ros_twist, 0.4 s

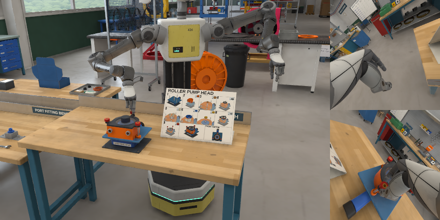R 471 -392 1017, 0 0 -100, 100 0 0, 11, tips 15 32 134, 17 71 135, 7 48 68, -11 47 60. L 486 477 1160, 0 -1 -100, -100 0 0, 24, tips 14 -23 134, 16 -79 135, 7 -47 80, -11 -44 72. Base. Camera 2111 -485 1638, -92 16 -35, 18 98 -2

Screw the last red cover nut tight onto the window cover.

right_twist: {linear: {x: 0.001, y: 0.000, z: 0.003}, angular: {x: 0.00, y: 0.00, z: 0.00}}
right_gripper: {position: 0.010}
right_thumb: {thumb_x: -0.003, thumb_y: -0.031, thumb_z: 0.008}
right_index: {index_x: -0.004, index_y: 0.030, index_z: 0.007}
right_middle: {middle_x: 0.000, middle_y: 0.000, middle_z: 0.000}
right_ring: {ring_x: 0.000, ring_y: 0.000, ring_z: 0.000}
left_twist: {linear: {x: 0.000, y: 0.000, z: 0.000}, angular: {x: 0.00, y: 0.00, z: 0.00}}
left_gripper: {position: 0.024}
left_thumb: {thumb_x: 0.000, thumb_y: 0.000, thumb_z: 0.000}
left_index: {index_x: 0.000, index_y: 0.000, index_z: 0.000}
left_middle: {middle_x: 0.000, middle_y: 0.000, middle_z: 0.000}
left_ring: {ring_x: 0.000, ring_y: 0.000, ring_z: 0.000}
cmd_vel: {linear: {x: 0.000, y: 0.000}, angular: {z: 0.000}}
